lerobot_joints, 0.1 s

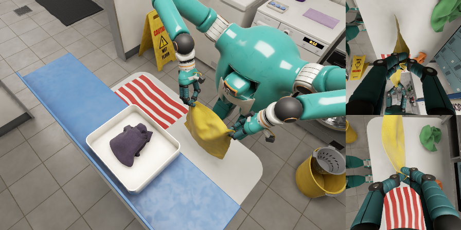R joints 141 72 -106 122 122 -49 70, 405 -61 1107, 18 42 -89, 98 -7 16, 0, tips 0 -4 144, 12 2 146, -12 3 147. L joints 166 77 -141 124 -42 44 47, 403 139 1107, 18 -41 -89, 98 8 16, 0, tips 0 5 146, 12 1 146, -12 -5 147. Torso joints 459. Base. Camera 845 239 1809, -41 -37 -83, -70 72 2
{"right_j1.pos": 141.4, "right_j2.pos": 72.5, "right_j3.pos": -105.8, "right_j4.pos": 122.4, "right_j5.pos": 121.7, "right_j6.pos": -49.4, "right_j7.pos": 70.3, "right_grip.pos": 0, "right_thumb_x.pos": 0.0, "right_thumb_y.pos": -3.8, "right_thumb_z.pos": 143.7, "right_index_x.pos": 11.5, "right_index_y.pos": 2.5, "right_index_z.pos": 146.3, "right_middle_x.pos": -11.5, "right_middle_y.pos": 3.3, "right_middle_z.pos": 146.8, "left_j1.pos": 166.1, "left_j2.pos": 76.9, "left_j3.pos": -140.6, "left_j4.pos": 123.6, "left_j5.pos": -42.1, "left_j6.pos": 43.6, "left_j7.pos": 46.7, "left_grip.pos": 0, "left_thumb_x.pos": 0.0, "left_thumb_y.pos": 5.5, "left_thumb_z.pos": 146.0, "left_index_x.pos": 11.5, "left_index_y.pos": 1.5, "left_index_z.pos": 145.6, "left_middle_x.pos": -11.5, "left_middle_y.pos": -4.9, "left_middle_z.pos": 147.4, "t1.pos": 458.9, "forward.pos": 0.0, "left.pos": 0.0, "turn_left.pos": 0.0}

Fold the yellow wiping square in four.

{"right_j1.pos": 141.1, "right_j2.pos": 71.9, "right_j3.pos": -106.2, "right_j4.pos": 122.6, "right_j5.pos": 121.4, "right_j6.pos": -49.1, "right_j7.pos": 70.8, "right_grip.pos": 0, "right_thumb_x.pos": 0.0, "right_thumb_y.pos": 24.1, "right_thumb_z.pos": 124.5, "right_index_x.pos": 11.5, "right_index_y.pos": -21.9, "right_index_z.pos": 131.5, "right_middle_x.pos": -11.5, "right_middle_y.pos": -20.6, "right_middle_z.pos": 132.2, "left_j1.pos": 164.4, "left_j2.pos": 78.0, "left_j3.pos": -139.4, "left_j4.pos": 124.0, "left_j5.pos": -43.6, "left_j6.pos": 44.4, "left_j7.pos": 47.1, "left_grip.pos": 0, "left_thumb_x.pos": 0.0, "left_thumb_y.pos": -26.9, "left_thumb_z.pos": 123.1, "left_index_x.pos": 11.5, "left_index_y.pos": 24.0, "left_index_z.pos": 131.5, "left_middle_x.pos": -11.5, "left_middle_y.pos": 22.3, "left_middle_z.pos": 131.1, "t1.pos": 459.7, "forward.pos": -0.1, "left.pos": 0.0, "turn_left.pos": 0.0}
